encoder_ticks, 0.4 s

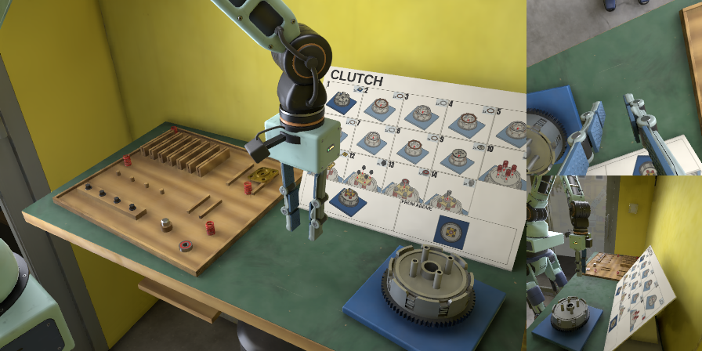R joints 5 32 -19 108 14 42 -36, 471 -161 126, 0 -1 -100, -8 100 -1, 32. Torso joints 400. Base. Camera 8 -545 610, 59 60 -54, 69 -72 -6
2101,2410,1832,3280,2208,2525,1635,32,400,0,0,2048

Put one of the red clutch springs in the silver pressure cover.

1978,2374,1842,3374,2213,2469,1736,32,400,0,0,2048
